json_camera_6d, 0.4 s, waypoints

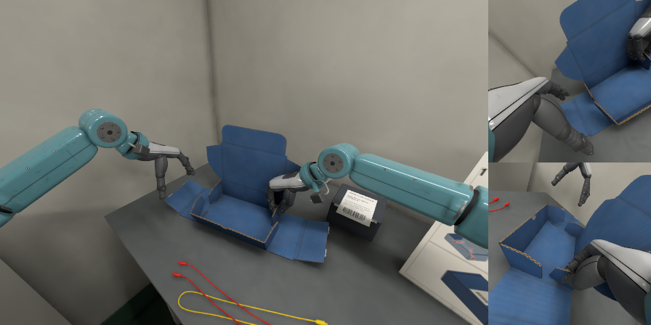R 94 135 545, -8 88 47, -77 -35 53, 0, tips 13 43 123, 19 54 125, 5 55 124. L -185 55 546, 20 88 42, -40 47 -79, 96, tips 15 12 123, 21 -105 124, 4 -106 125. Base. Head 8 31. Camera 1243, 0 -85 -52
{"right": {"position": [0.094, 0.135, 0.545], "rotation": [-0.632, 0.317, -0.708, -0.771, -0.351, 0.531], "gripper": 0.000, "thumb": [0.013, 0.043, 0.123], "index": [0.019, 0.054, 0.125], "middle": [0.005, 0.055, 0.124]}, "left": {"position": [-0.185, 0.055, 0.546], "rotation": [0.893, 0.013, -0.450, -0.404, 0.467, -0.787], "gripper": 0.096, "thumb": [0.015, 0.012, 0.123], "index": [0.021, -0.105, 0.124], "middle": [0.004, -0.106, 0.125]}, "base": [0.000, 0.000, 0.000], "head": [0.135, 0.547]}

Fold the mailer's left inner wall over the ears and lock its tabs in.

{"right": {"position": [0.095, 0.151, 0.552], "rotation": [-0.631, 0.312, -0.710, -0.773, -0.325, 0.545], "gripper": 0.000, "thumb": [0.020, 0.072, 0.108], "index": [0.019, 0.033, 0.115], "middle": [0.005, 0.045, 0.120]}, "left": {"position": [-0.219, 0.074, 0.570], "rotation": [0.939, -0.216, -0.267, -0.128, 0.502, -0.856], "gripper": 0.096, "thumb": [0.016, 0.012, 0.123], "index": [0.021, -0.106, 0.124], "middle": [0.004, -0.107, 0.125]}, "base": [0.000, 0.000, 0.000], "head": [0.134, 0.548]}
